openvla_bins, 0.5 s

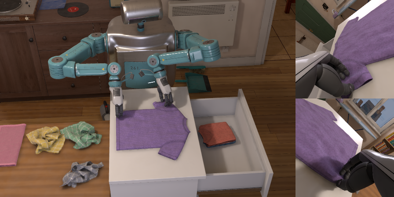R -140 70 2045, 2 77 64, 5 64 -77, 11, tips 15 34 125, 21 61 125, 4 61 125. L 86 18 2099, 2 76 65, -54 -54 65, 23, tips 15 -28 125, 21 -66 126, 4 -66 125. Base. Camera 1600, -2 -76 -65

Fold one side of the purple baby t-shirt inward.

128 129 127 128 128 128 0 128 132 128 128 123 128 128 123 128 130 131 125 128 128 128 8 129 122 128 128 135 128 128 134 128 128 128 128
